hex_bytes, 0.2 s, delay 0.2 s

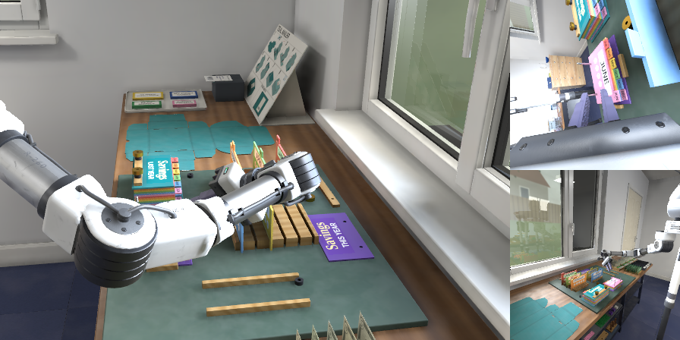R -96 504 962, -79 50 37, 57 82 11, 22. Base. Camera 627, 1 40 92, 100 -2 0

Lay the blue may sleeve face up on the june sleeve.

8A57E576C66B7FB715D48800800800
